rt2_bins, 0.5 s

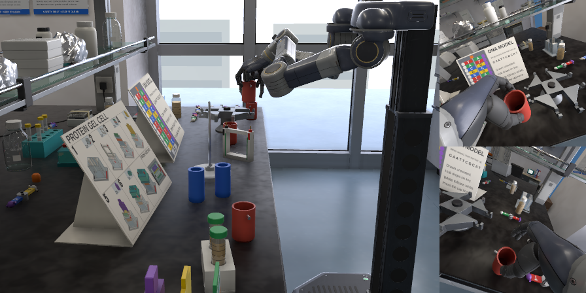R 420 -632 126, 14 29 -95, 99 -9 12, 72, tips 15 3 124, 23 90 125, 6 90 125, -10 40 66, -22 39 60. L 438 -242 237, 12 -33 -94, -99 -6 -10, 47, tips 17 -15 125, 24 -78 125, 7 -76 125, -10 -43 56, -22 -42 51. Base. Camera 463 1711 545, 5 -96 -28, -100 -5 0

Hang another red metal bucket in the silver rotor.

0 128 127 115 128 128 128 63 128 128 128 128 128 128 128 128 128 128 128 128 128 128 128 122 38 115 127 129 95 168 128 128 128 128 128 128 128 128 128 128 128 128 128 128 128 128 128 128
